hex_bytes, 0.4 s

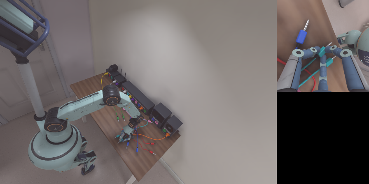R 52 1070 434, -41 80 -44, -91 -29 31, 14, tips 0 -16 146, 13 7 145, -12 8 144. Base. Camera 1889, 13 72 68, 98 -18 0

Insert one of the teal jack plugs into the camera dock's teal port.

89B8636B17DA71198AFFF800800800800800800800800800800800800
